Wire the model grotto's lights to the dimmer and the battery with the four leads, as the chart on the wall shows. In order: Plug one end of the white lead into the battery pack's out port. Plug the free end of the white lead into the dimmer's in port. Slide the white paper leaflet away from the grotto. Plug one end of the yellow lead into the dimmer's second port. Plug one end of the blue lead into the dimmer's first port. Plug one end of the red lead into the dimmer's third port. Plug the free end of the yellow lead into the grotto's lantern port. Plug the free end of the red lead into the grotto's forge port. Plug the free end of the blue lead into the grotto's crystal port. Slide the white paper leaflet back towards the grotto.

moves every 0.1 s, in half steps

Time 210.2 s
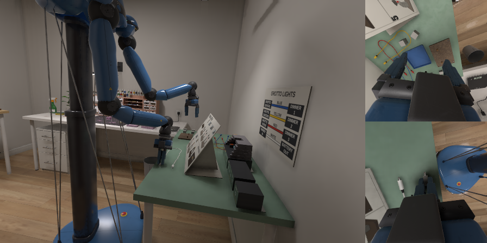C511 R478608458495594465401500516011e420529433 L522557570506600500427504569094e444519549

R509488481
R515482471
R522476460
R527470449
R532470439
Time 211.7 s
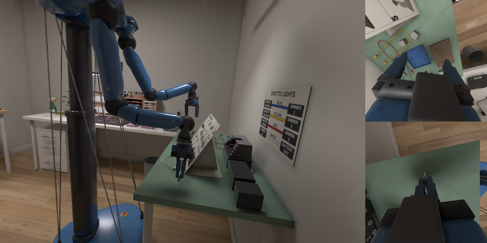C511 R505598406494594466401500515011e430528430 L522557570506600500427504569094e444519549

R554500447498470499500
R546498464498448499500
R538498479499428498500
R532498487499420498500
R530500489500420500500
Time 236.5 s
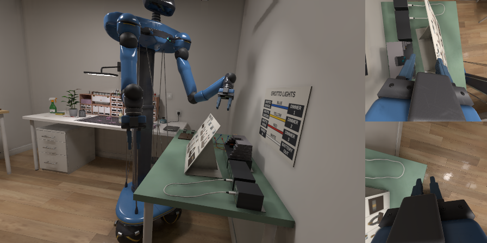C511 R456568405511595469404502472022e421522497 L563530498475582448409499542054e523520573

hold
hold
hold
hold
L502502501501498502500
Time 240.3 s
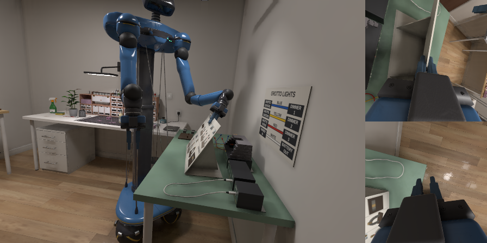C511 R456569405511595469404503472022e421522497 L546553488454576454414450504007e518522571

L498494499
L491492498
L481490499
L467492501500502500500
L456494500
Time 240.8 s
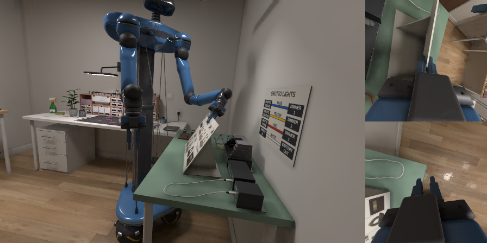C511 R456569405511595469404502472022e421522497 L542552487454576454413450504007e516523572

L449496498499502502500
L448496498499504502500
L448498498
L448498498501502502500
L448498498501504502500
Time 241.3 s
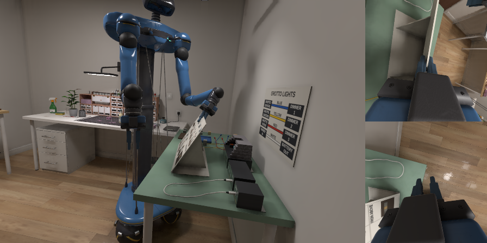C511 R456569405511595469404503472022e421522497 L528552486453576455414450506007e509525576

L448498498
L446498499
L446498499499502502500
L448496498499504502500
L449498498500504500500
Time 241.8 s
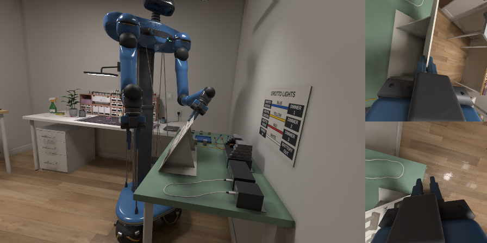C511 R456569405511595469404503472022e421522497 L513552486451576456414450508007e504527579

L456498498
L465500500501502502500
L477500500
L490502501
L496504501
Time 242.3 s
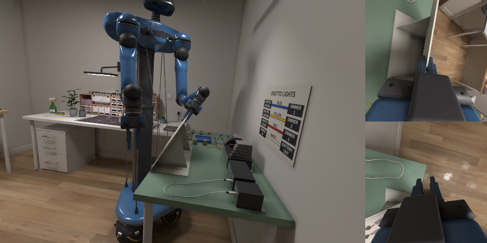C511 R455569405511595469404503472022e421522497 L505552485451576457414450509007e501527581

L500504500
hold
L501500502
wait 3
L500500500500500500533
hold
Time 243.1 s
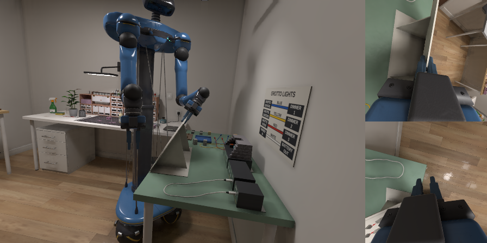C511 R456569405511595469404503472022e421522497 L505553485451576457414450510007e501527581

hold
hold
hold
hold
hold
hold
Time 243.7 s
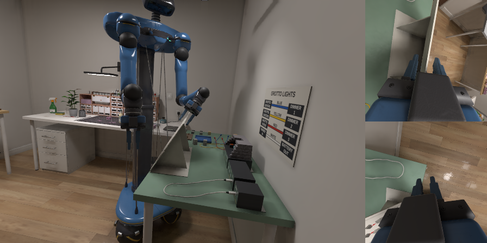C511 R456569405511595469404503472022e421522497 L505553485451576457414450510040e501527581

L503492503
L509482510
L523466521
L534448532
L536444531
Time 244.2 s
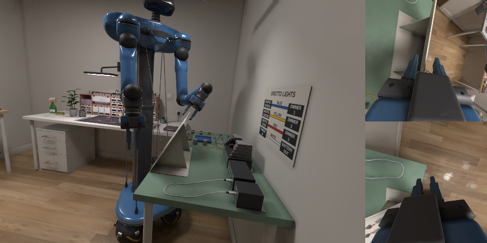C511 R455569405511595469404503472022e421522497 L511544490451576457414450510040e502527581

L527458523
L514476513
hold
L500498500
hold
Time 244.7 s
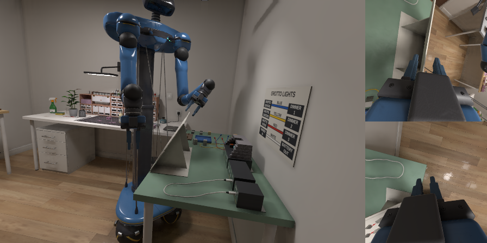C511 R456569405511595469404503472022e421522497 L513540493451576457414450510040e504527580

hold
L511504509501496498482
L526512518501490496500
L549522534502478493500
L569530547505468490500
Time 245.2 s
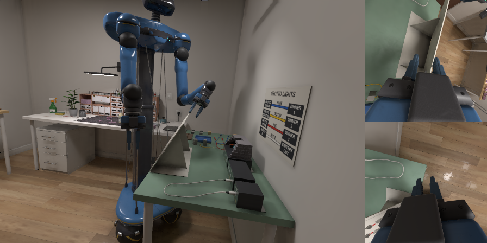C511 R456569405511595469404503472022e421522497 L521543498459578453412453498031e502528584

L584536559507462488500
L591540565509458487500
L594544569511456487500
L596542568513454488500
L596542568514454490500
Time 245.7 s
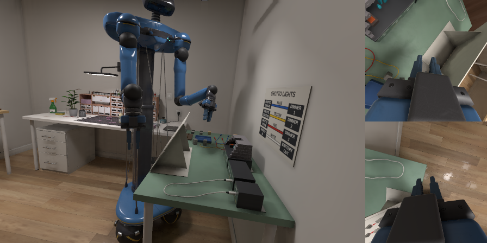C511 R455568405511595469404503472022e421522497 L547554516488586450416464459022e497529594

L595544571514454490500
L596544573516454491500
L596542573516454491500
L594542573517456493500
L594542575517454495500
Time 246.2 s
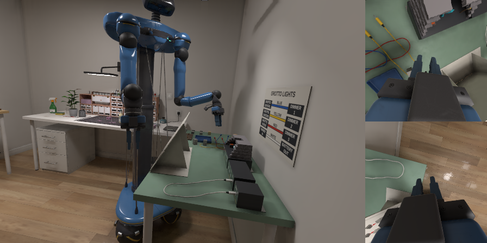C511 R455568405511595469404503472022e421522497 L570565534510592461436476427022e496529596

L594540573518452497500
L592540574518454499500
L592542576516454499500
L592542576517452501500
L590546574517454501500
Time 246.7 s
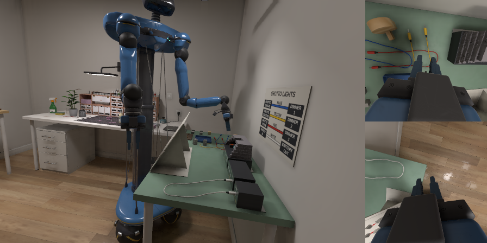C511 R455569405511595469404503472022e421522497 L595577554522596484474490404022e507528592

L584554570516456504500
L569566559514462504500
L552570543509472504500
L528566525506484500500
L512554511504492499500
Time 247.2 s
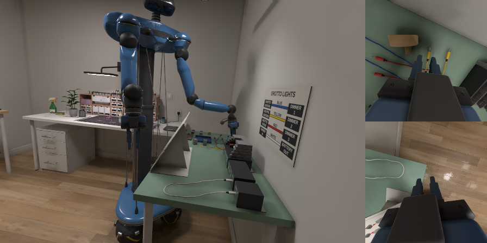C511 R456569405511595469404502472022e421522497 L611596569521598501505500400022e522524589

L502538501
L500522500
L500510500
hold
L500500500
hold
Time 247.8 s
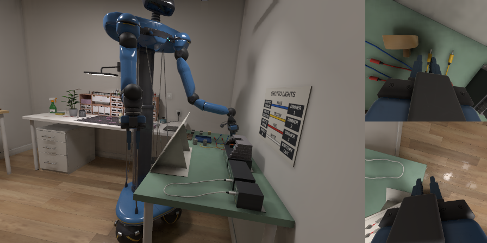C511 R456569405511595469404503472022e421522497 L611600569522598501505500400022e524523589

hold
hold
L499500496500498500500
L497502490
L496512487500498500500
L496522487500496500500
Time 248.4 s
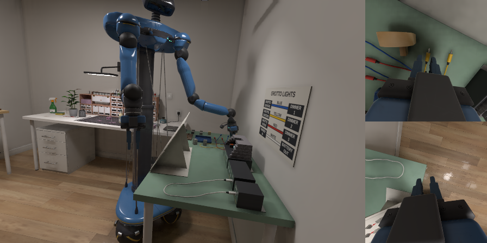C511 R456568405511595469404503472022e421522497 L611602566522598502507500400022e524523588

L497532490
L499536496
L499530498
L500518500498498501478
L500506500
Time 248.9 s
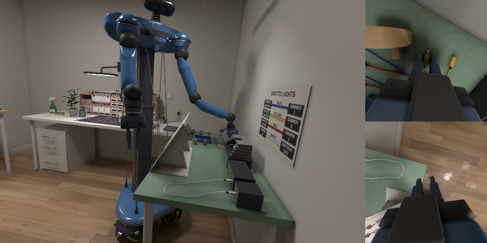C511 R456569405511595469404503472022e421522497 L611610565521598502509500400022e527522587

L498500501500500500500
hold
L500500500
hold
hold
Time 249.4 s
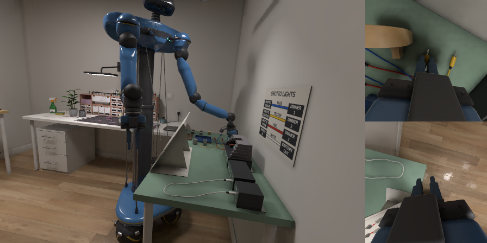C511 R455569405511595469404503472022e421522497 L610610566521598502508500400011e527522587

hold
L500490500
L500478500
L496458501
L490438501
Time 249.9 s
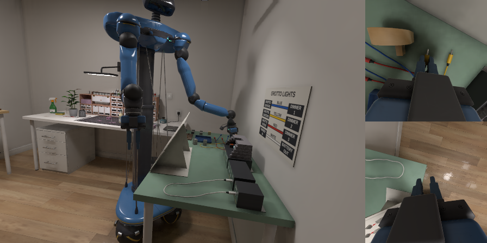C511 R456569405511595469404502472022e421522497 L610603566521598502508500400011e525523587

L477422498
L462414496500502500500
L448412494
L442414494
L437418491
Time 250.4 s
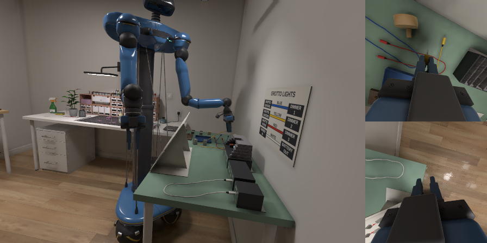C511 R455569405511595469404503472022e421522497 L598579564522598501507500400011e511527591

L435422491
L433424490
L433426490
L441436492
L453448495
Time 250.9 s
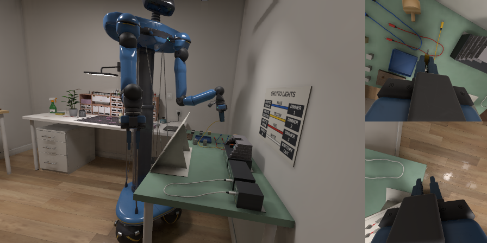C511 R455569405511595469404503472022e421522497 L581560561522598501507500400011e501529594

L465464495
L479478498
L491490498
hold
hold
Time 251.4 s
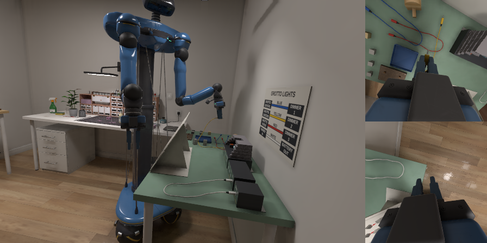C511 R456569405511595469404503472022e421522497 L577556561521598502508500400011e499529594

hold
hold
B502498497
B507494489
B514488478
B521482467
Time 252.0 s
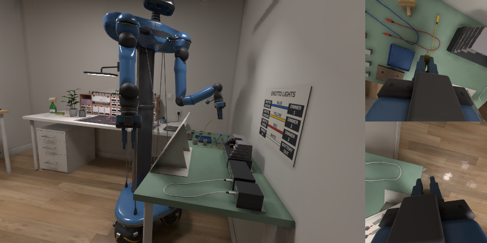C511 R449568402510594468403502475022e418522494 L576556553521598500504499400011e499529588

B526477459
B530474454
L496498495 B530473454
B528475455
B524478460
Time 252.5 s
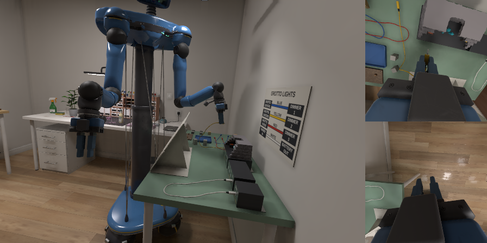C511 R417569380505595468400503492022e401522478 L567556508521598498487500401011e498529558

B520483468
B513489479
B506495491
hold
hold
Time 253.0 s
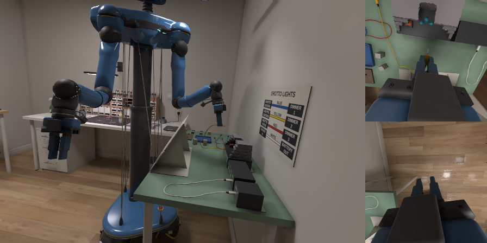C511 R403569374503595468400503499022e394522473 L561556492521598496481500402011e495529546

hold
hold
hold
hold
hold
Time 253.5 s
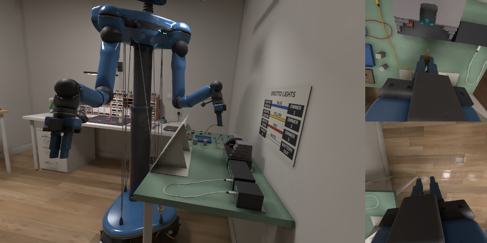C511 R403569374503595468400503499022e394522473 L561556492521598496481500402011e495529546

hold
hold
L498500494
L496500480500498500500
L492502459
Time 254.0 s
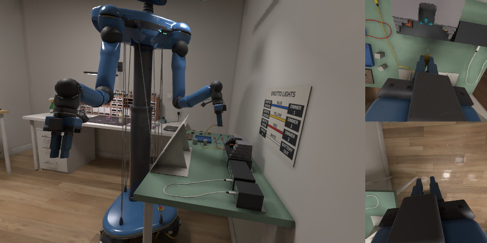C511 R403568375503594467400503498022e394522473 L561556491521598496481500402011e496529545

L489502441500496500500
L488506422
L487510412498496501500
L484516409498496501500
L485524411
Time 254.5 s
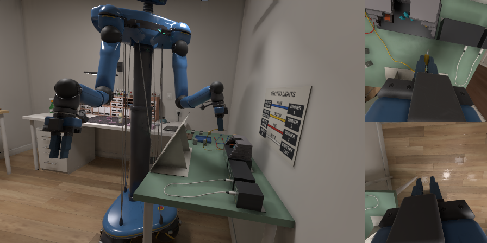C511 R403569374503595467400502499022e394522473 L558558472521598497485500401011e502527534

L486536415498498501500
L485546419
L488560429
L491570438
L492578450
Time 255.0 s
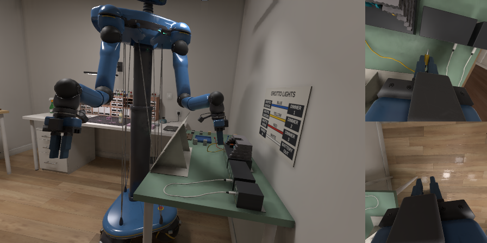C511 R403569374503595467400503499022e394522473 L555571450521598497486500401011e506523521

L497584461
L503590474
L508590483
L512580492
L516562498
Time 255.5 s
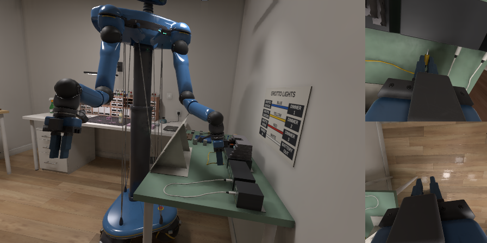C511 R403569375503595467400503498022e394522473 L555597442521598497486500401011e509519513

L515542500
L511526501500500500500
L506510500
hold
hold
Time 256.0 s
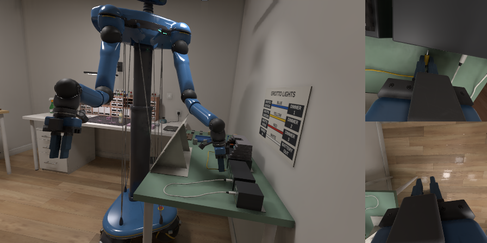C511 R403569375503595467400503498022e394522473 L558603441521598497486500401011e511517510

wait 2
L502500499
L503500497
L507498496
L510498497
L510498499
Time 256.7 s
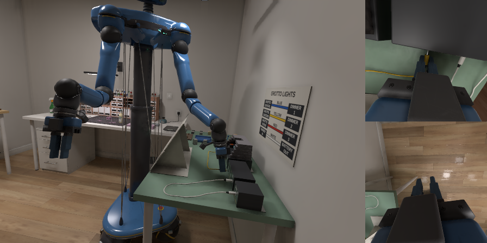C511 R403569375503595467400503498022e394522473 L559603441521598497486500401011e512516509

L508500500
L510500499
L510500499
L512500499
L514500498
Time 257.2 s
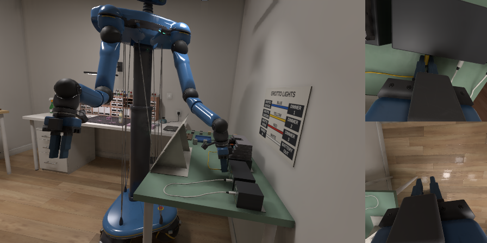C511 R403569375503594467400503499022e394522473 L561603440521598497486500401011e514515507

L514500498
L516500498
L518500497
L520500496
L522500496
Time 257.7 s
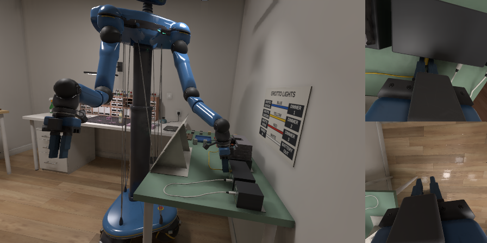C511 R403569375503594467400503499022e394522473 L563603440520598497486500401011e516514506

L522500496
L524500495
hold
hold
hold
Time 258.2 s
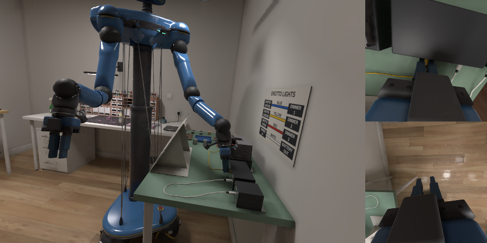C511 R402569375503594467400503499022e394522473 L563603440519598497486500401011e517513505

L510500497
L498500501
L496498501
L497498503
hold
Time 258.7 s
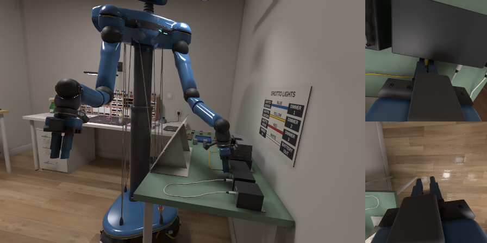C511 R404569374503595468400502498022e395522473 L563603440521598497486500401011e515515507

hold
L498498501500500500500 B500500500
hold
hold
hold
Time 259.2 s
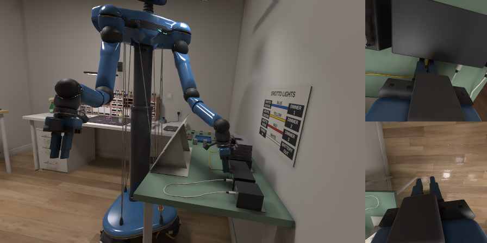C511 R404569374503595467400502498022e395522473 L563603440521598496486499401011e515514507

L498498501500500500514
L498498501500500500511
hold
hold
hold
hold
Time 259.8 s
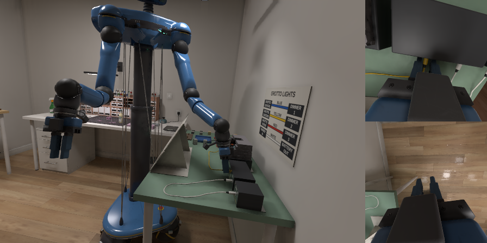C511 R404569374503595467400503498022e394522473 L563603440521598496486499401022e515514507

hold
L498490501
L494478502
L486454502
L480430504
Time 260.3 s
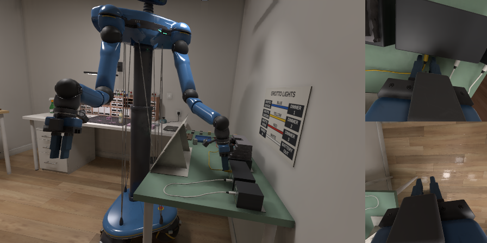C511 R404569374503595468400502498022e394522473 L562598440521598496486499401022e513517510

L476408509
L471390515502500499500
L475388536501500498500
L486394560
L499410584501498498500
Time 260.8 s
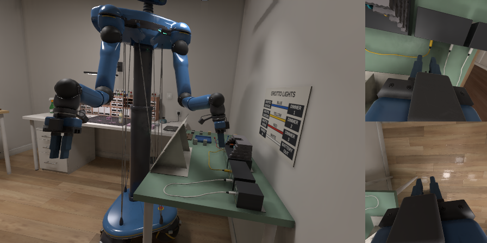C511 R404569374503595468400503498022e395522473 L555570448522597496485499401022e506523521

L510424599501498498500
L515442610501496498500
L519460617501490496500
L522476621501482496500
L522486621503478495500
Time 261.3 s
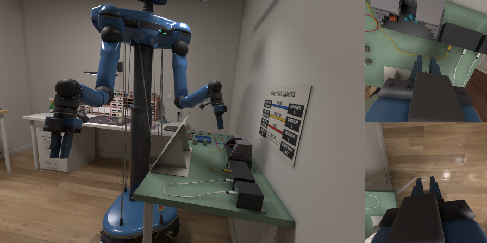C511 R404568375503595467400503498022e395522473 L559555478526597497493499400022e499528539

L524494620503474495500
L526500620501472496500
L528504619501472496500
L532506618503472497500
L534508619502474499500
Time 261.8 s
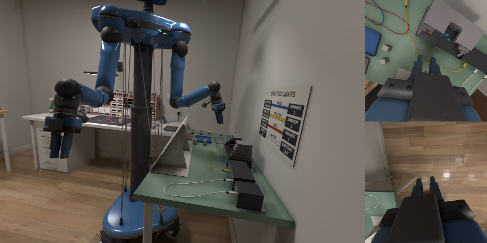C511 R404568375503595467400503498022e394522473 L566555510528596504518499402022e490529551

L536508619502474499500
L536508619502472499500
L537506616502472499500
L541508613502472499500
L543508615500470500500
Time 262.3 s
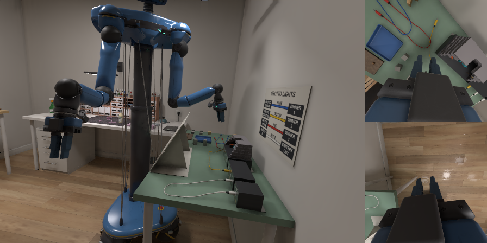C511 R404569374503595467400503498022e394522473 L576557541526596511541499409022e488529551

L545508614501470502500
L545508614501470502500
L547508613501468502500
L549508613501468502500
L551510612501470502500
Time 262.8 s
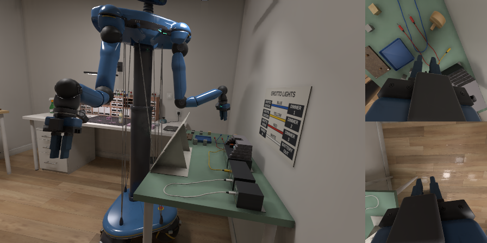C511 R404569374503595467400503498022e394522473 L588559572520597516565499424022e501529552

L551512612499470502500
L551512612499472502500
L553514612499472502500
L555516611497472503500
L555516611493472504500
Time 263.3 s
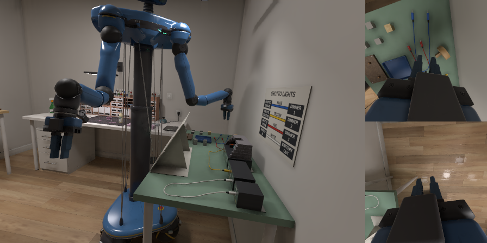C511 R404569374503595467400503498022e394522473 L602563601512598518583500444022e522523562

L555518611491474505500
L554520607491474505500
L548518596493476504500
L542514582492480502500
L529508558494486502500
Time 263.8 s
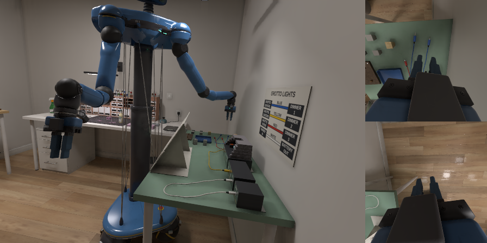C511 R404568375503595467400503498022e394522473 L614568626504599512593500462022e544505581

L517504537496492501500
L509500518
L504498507
hold
hold
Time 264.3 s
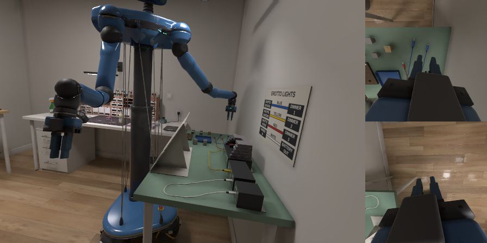C511 R404569374503595467400503498022e394522473 L618569633503600509594500467022e549499586

hold
R500506500 L500506500
R500518500e500518500 L500518500e498520501
R500530500e500536500 L500530500e498538499
R500542500e500544500 L498542501e500544500
